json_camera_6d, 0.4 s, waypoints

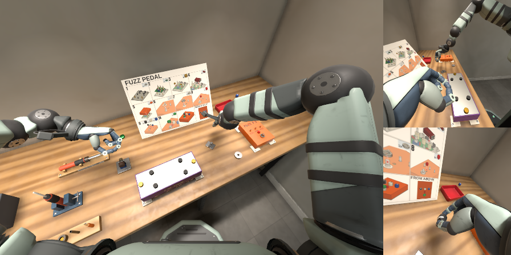R 117 -22 715, -30 45 84, 50 -68 54, 7, tips 13 25 104, 13 51 105, 6 38 52, -9 35 47. L -242 79 464, 51 84 17, -75 53 -40, 0, tips 14 -33 90, 16 -43 91, 6 -37 57, -8 -35 51. Base. Head 0 52. Camera 646, 0 -62 -79
{"right": {"position": [0.117, -0.022, 0.715], "rotation": [-0.814, -0.581, 0.014, 0.495, -0.680, 0.541], "gripper": 0.007, "thumb": [0.013, 0.025, 0.104], "index": [0.013, 0.051, 0.105], "middle": [0.006, 0.038, 0.052], "ring": [-0.009, 0.035, 0.047]}, "left": {"position": [-0.242, 0.079, 0.464], "rotation": [0.430, -0.073, -0.900, -0.748, 0.530, -0.400], "gripper": 0.000, "thumb": [0.014, -0.033, 0.090], "index": [0.016, -0.043, 0.091], "middle": [0.006, -0.037, 0.057], "ring": [-0.008, -0.035, 0.051]}, "base": [0.000, 0.000, 0.000], "head": [-0.001, 0.900]}

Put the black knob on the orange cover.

{"right": {"position": [0.188, -0.024, 0.706], "rotation": [-0.544, -0.814, 0.205, 0.815, -0.454, 0.360], "gripper": 0.000, "thumb": [0.014, 0.035, 0.102], "index": [0.014, 0.042, 0.102], "middle": [0.006, 0.038, 0.052], "ring": [-0.009, 0.035, 0.047]}, "left": {"position": [-0.241, 0.079, 0.464], "rotation": [0.430, -0.073, -0.900, -0.747, 0.530, -0.400], "gripper": 0.000, "thumb": [0.015, -0.036, 0.089], "index": [0.017, -0.041, 0.090], "middle": [0.005, -0.037, 0.057], "ring": [-0.008, -0.035, 0.051]}, "base": [0.000, 0.000, 0.000], "head": [-0.002, 0.899]}
